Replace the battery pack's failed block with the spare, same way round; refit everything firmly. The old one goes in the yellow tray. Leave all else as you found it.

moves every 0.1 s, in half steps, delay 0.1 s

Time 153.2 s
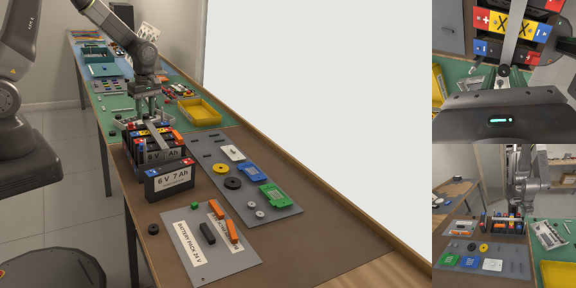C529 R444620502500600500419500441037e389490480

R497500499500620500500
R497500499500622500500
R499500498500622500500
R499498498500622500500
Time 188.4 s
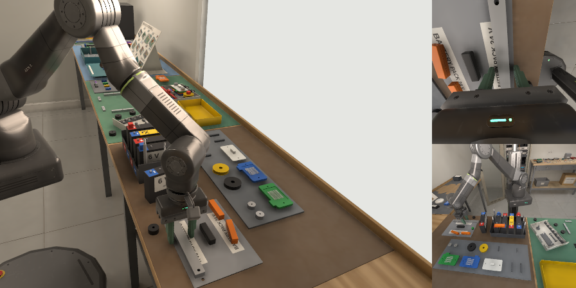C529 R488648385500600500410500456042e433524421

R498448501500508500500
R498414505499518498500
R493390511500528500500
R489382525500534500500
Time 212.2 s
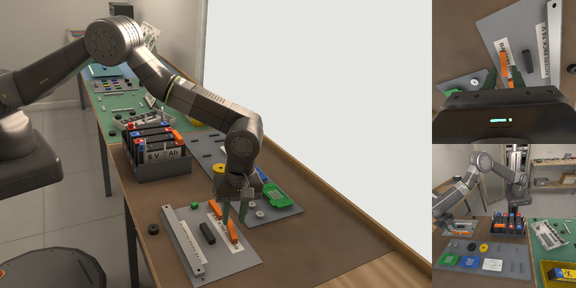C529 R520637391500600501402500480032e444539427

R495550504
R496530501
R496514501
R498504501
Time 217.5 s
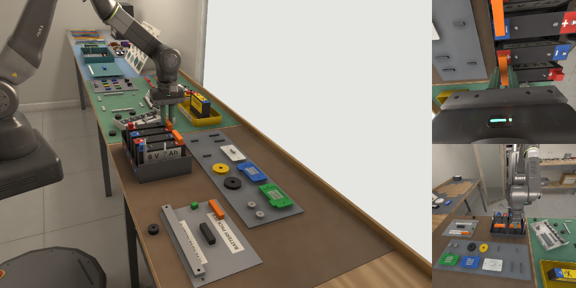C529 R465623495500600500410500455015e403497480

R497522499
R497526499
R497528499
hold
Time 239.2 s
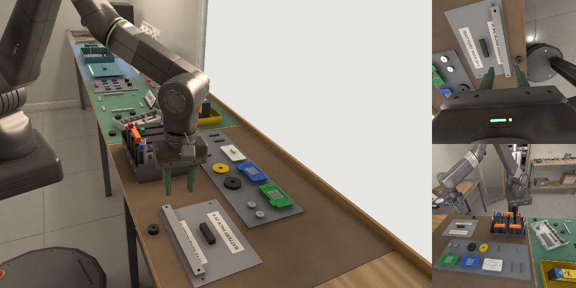C529 R487616387500600500407500463042e420507427

R501526497
R498504501
hold
hold
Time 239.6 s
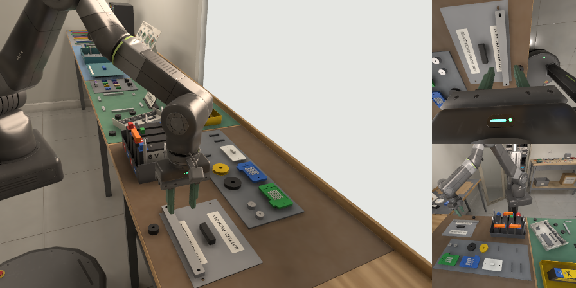C529 R488624385500600501410500456042e424512424

R499532503
R497564503
R497580503
R498572501497500499500
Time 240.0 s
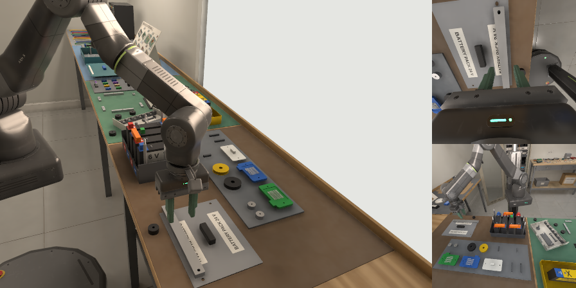C529 R488633385499600501410500456042e427515424

R498558501
R499542503
R498532501
R498526501
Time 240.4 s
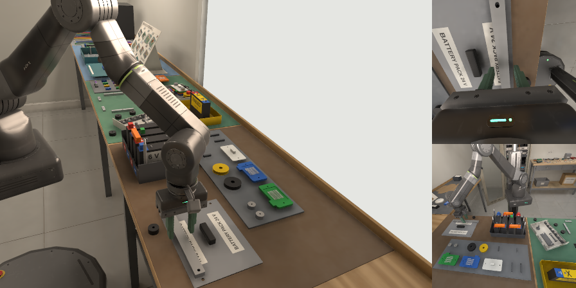C529 R488645385500600500410500456042e432521422

R498514501
hold
hold
R496498501502500499460
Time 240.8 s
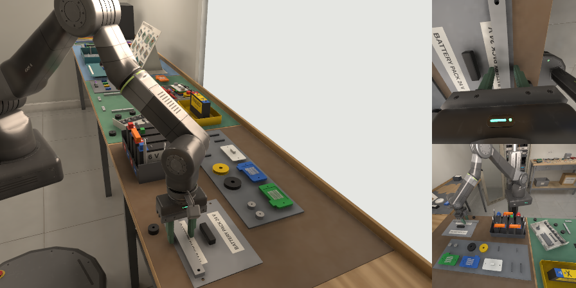C529 R488647385500600500410500456042e433523422

R498498501502500499460
R498498501500500500460
hold
R498500501500500500477
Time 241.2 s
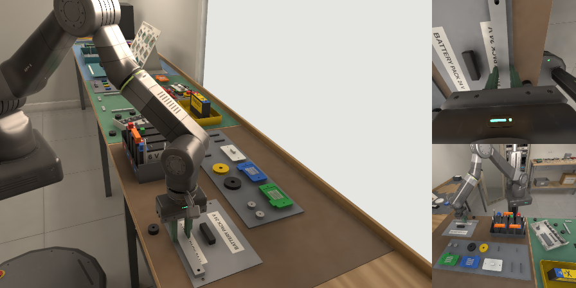C529 R488647385500600500410500456023e433523422

hold
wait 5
R498492501
R498482501
R498464501
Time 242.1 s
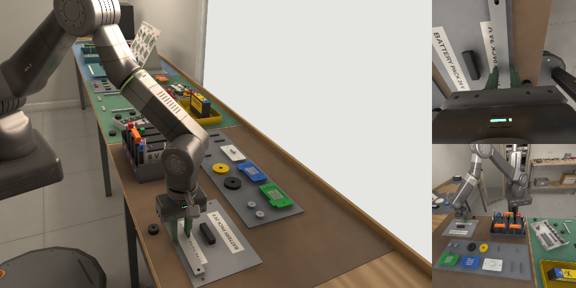C529 R488647385500600500410500456023e433523422

R498454501
R498466501
R498486501
hold
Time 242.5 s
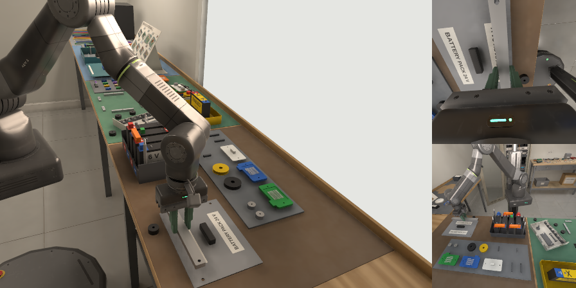C529 R488640385500600500410500456023e430519423

hold
R497462503
R493428511
R488400532
R478398554
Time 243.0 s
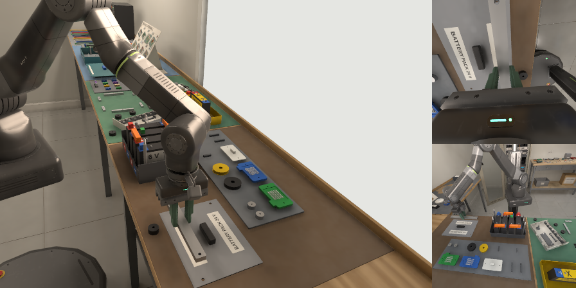C529 R488633386500600500410500456023e427515424

R472410579
R464432599500500500500
R461458613
R458476618
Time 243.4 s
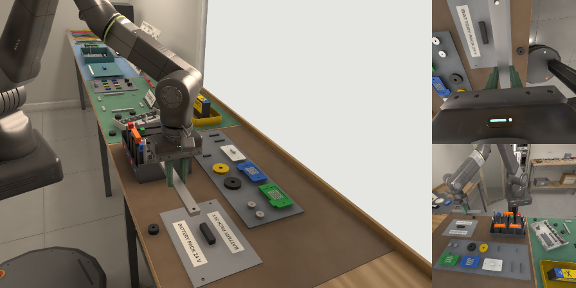C529 R482615402500600500410500456023e415501435

R457490621
R455494621
R458496622
R458498622
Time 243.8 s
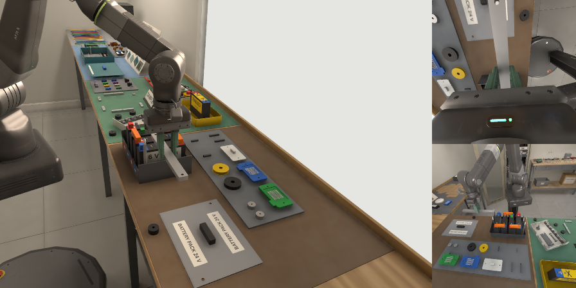C529 R474612427500600500410500456023e405493447

R457498621
R455498621
R458500622
R458502618
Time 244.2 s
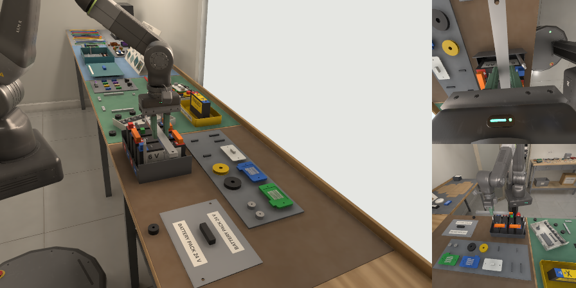C529 R465612453500600499410500456023e397489458

R465508601
R472514577
R483512544
hold
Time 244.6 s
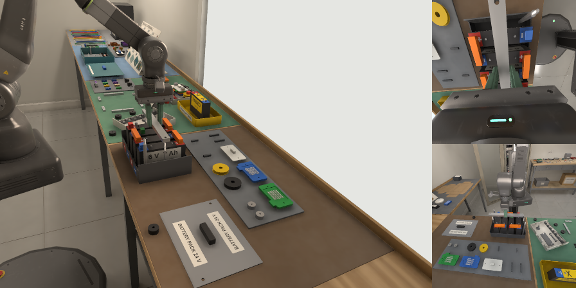C529 R457614475500600499410500456023e393489467

hold
hold
hold
hold
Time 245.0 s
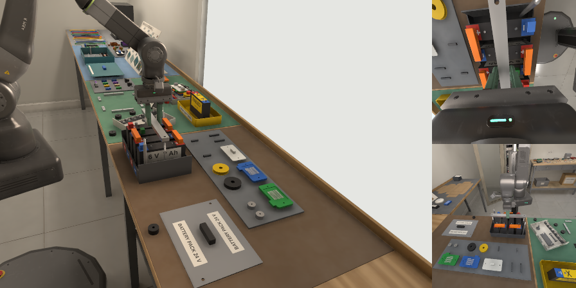C529 R457614476500600500410500456023e393489468

R498504501
R498512501
R498516501
R498516501
R498520501
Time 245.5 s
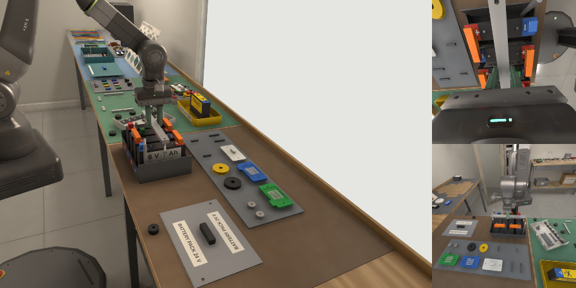C529 R457617477500600500410500456023e395490469

R497524499
R499524498
R498522501
R498514501
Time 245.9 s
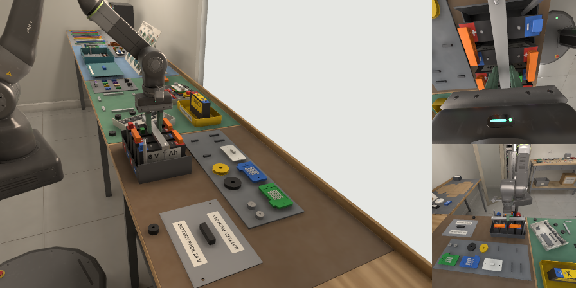C529 R457622477500600500410500456023e398492470

hold
hold
R497502499500500500519
hold
hold
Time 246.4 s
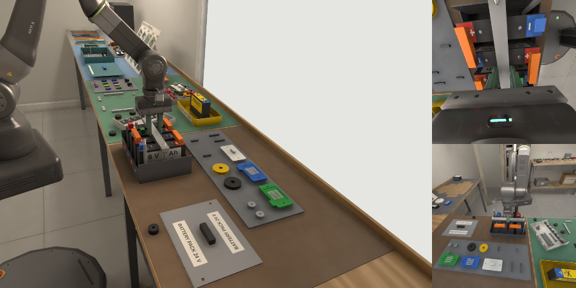C529 R457624477500600500410500456023e399492471

hold
hold
hold
R498480501
R498450505500498500500
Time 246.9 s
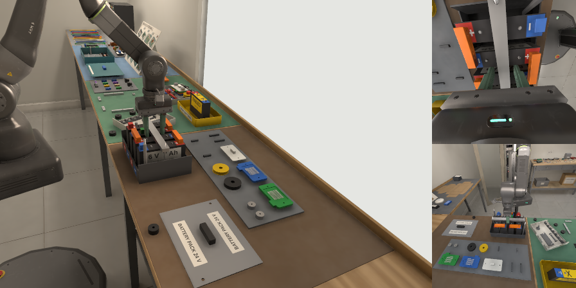C529 R457624477500600500410500456042e400493471

R485438530499494498497
R464454574500488500500
R449476604500482500500
R447488616500478500500
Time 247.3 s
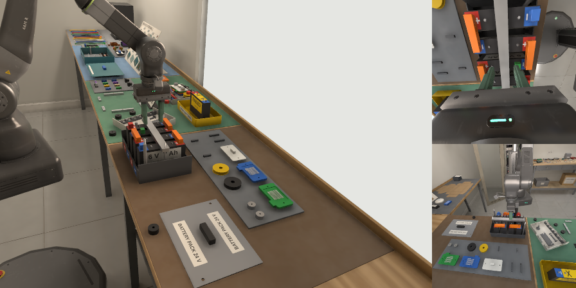C529 R453614484500600500412500452042e391488471

R447494618502474499500
R447498618503472501500
R447500616501472502500
R447500616501472502500
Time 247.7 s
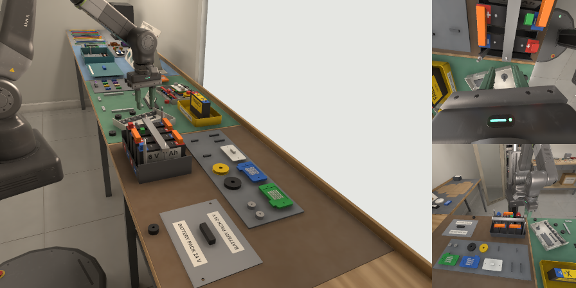C529 R442612509500600500423500437039e384488480

R447500618502470499500
R447500618502470499500
R445502616501470502500
R447506616501470502500
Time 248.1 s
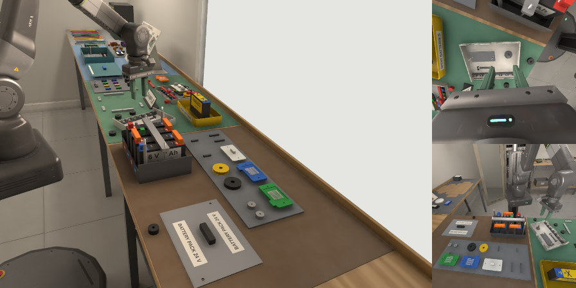C529 R431613534501600499438500422039e379490491

R449516615502472499500
R449530611502474499500
R455554598503476501500
R465582577503478501500
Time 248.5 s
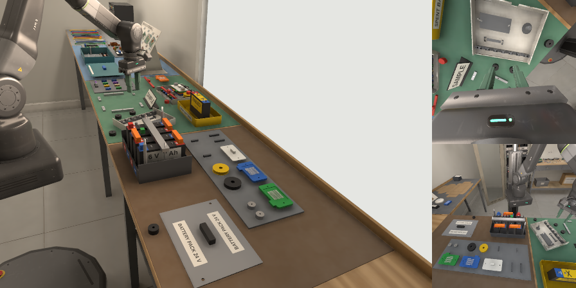C529 R420616558501600499456499410039e376497505

R479594550502484499500
R491590522502490499500
R497564503
R499530496501498502500
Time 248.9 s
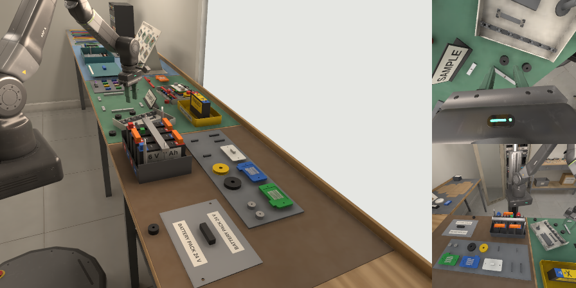C529 R415634571501600500467500406039e377508520

hold
hold
hold
hold
R502498495
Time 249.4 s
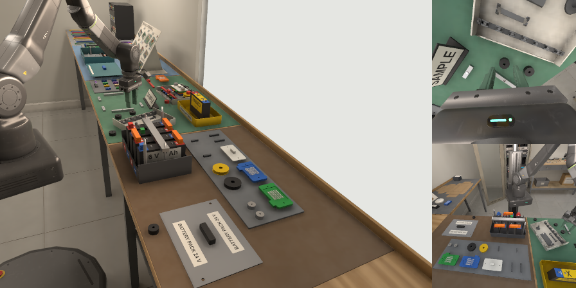C529 R415638571500600500468500405039e378510522

hold
hold
hold
R499524498
R501548497
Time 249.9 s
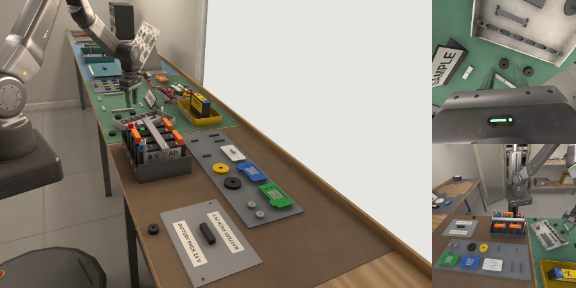C529 R415638570500600500468500405039e378510522

R501548497
R499532496
R499514496
R499504498
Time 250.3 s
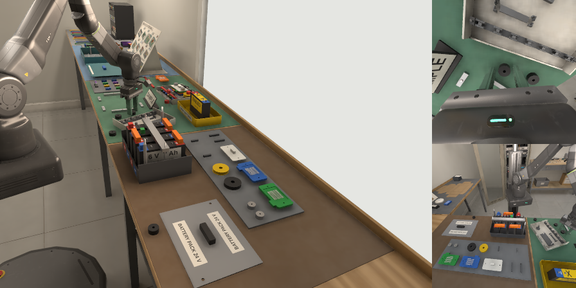C529 R415647570500600500468500405039e380515526

hold
R499498498502500499461
hold
hold
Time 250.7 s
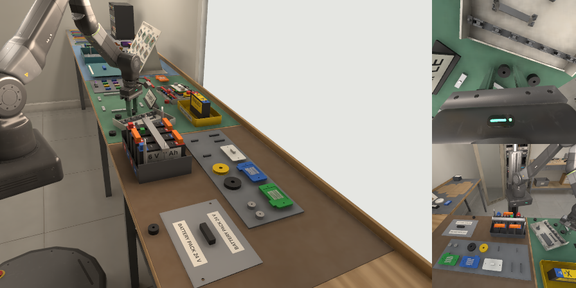C529 R415648570500600500468500405039e380516526

hold
hold
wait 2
R499490498
R499480498
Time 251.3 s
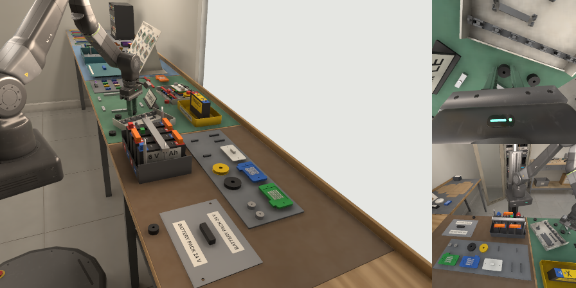C529 R415648570500600500468500405027e380515526

R499466498
R499458496
R501468496
hold
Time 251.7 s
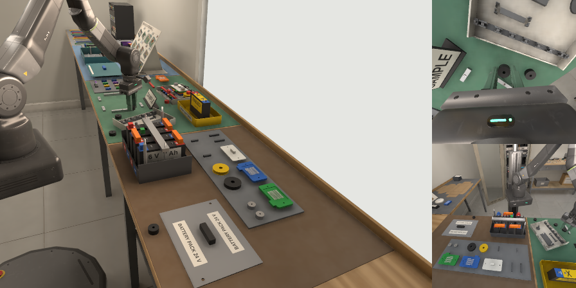C529 R415641570500600501468501405027e379512523

hold
hold
R499466498500498500500
R501432496500496500500
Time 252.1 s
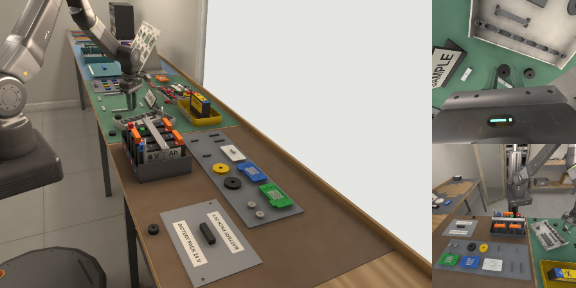C529 R415640570500600500468500405027e379511522

R507404483500488500500
R515396463500480500500
R525404438500474500500
R533422417498472501500
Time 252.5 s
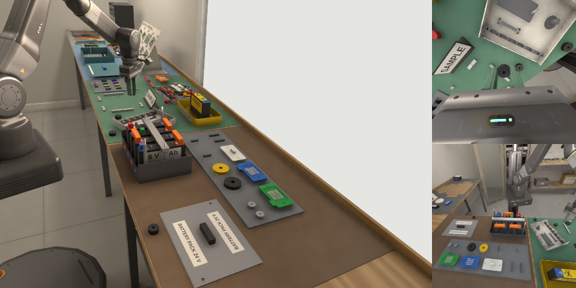C529 R417620565500600501479501402027e376501512

R540442402498468501500
R545458391499466498500
R548472386499466498500
R546480387500466500500
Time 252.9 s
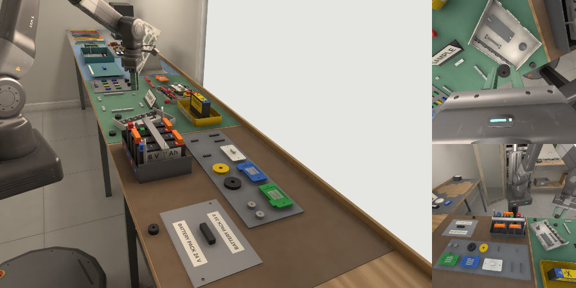C529 R426609544500600500502500400027e376491495

R546484387498466501500
R548486386497468499500
R548488386499470498500
R546490389500472500500
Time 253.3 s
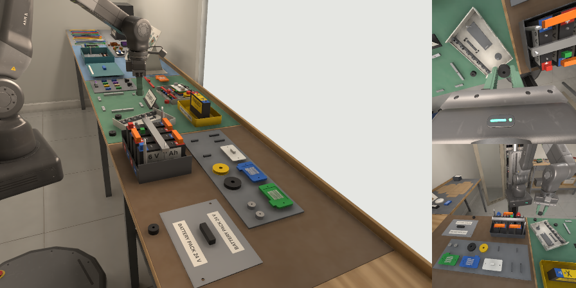C529 R437606520500600500526500404027e378487482

R540498406500478500500
R530508428497486499500
R516508461497492499500
R504502486
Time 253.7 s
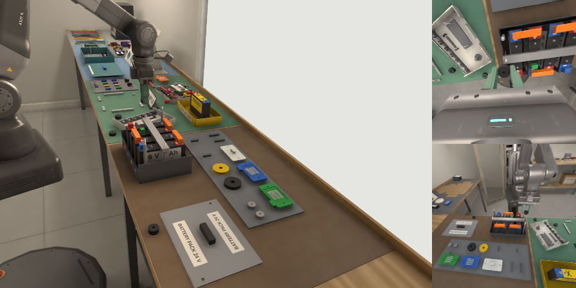C529 R444606502500600500540500408027e381486474

hold
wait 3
R498500501
hold
R498500501
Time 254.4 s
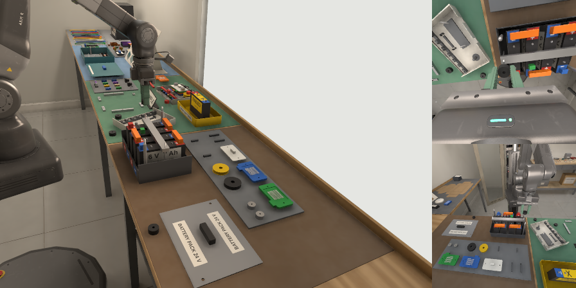C529 R445606502500600500540500409027e381486474

hold
R498498501
hold
R497512499
R497538499
R497548499
R497540499
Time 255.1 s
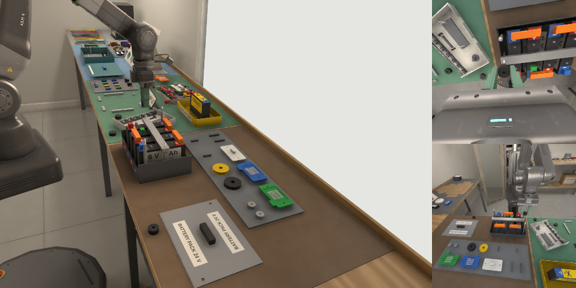C529 R444610502500600500540500408027e383487476

R499528498
R499522498
R498520501
R497518499
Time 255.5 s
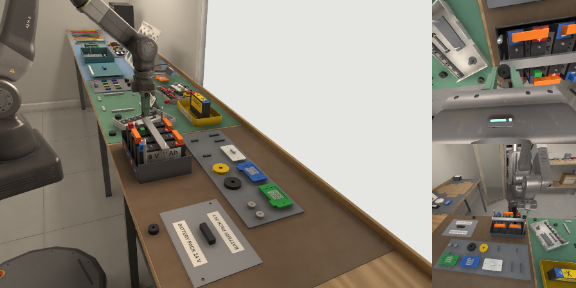C529 R444617502500600500540500408027e388489479

R497514499
hold
hold
R498502501500550500500
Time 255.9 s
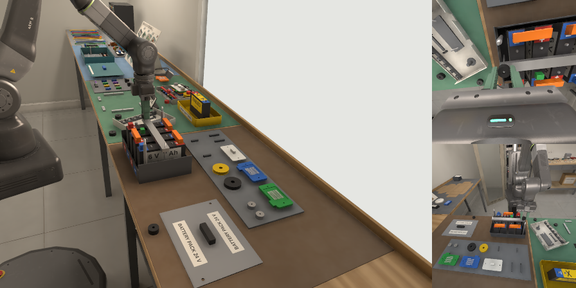C529 R444620502500600500540500409027e389490480

R498502501500600500500
R498502501500620500500
R498502501500620500500
R498502501500622500500
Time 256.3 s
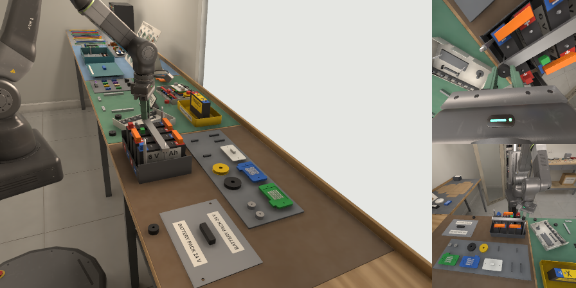C529 R444620502500600500484500401027e389490480

R498502501500622500500
R498502501500622500500
R498502501500622500500
R498502501502622499500
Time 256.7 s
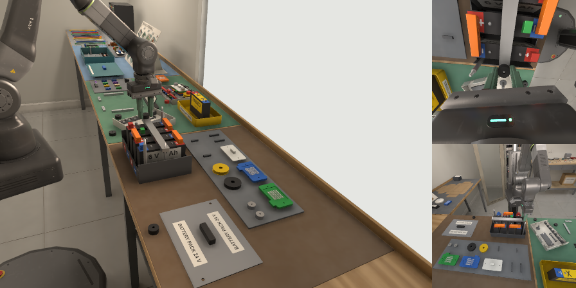C529 R444620501500600500414500450027e389490480

R498502501502622499500
R499502503500622500500
R499502503500622500500
R499502503502622499500
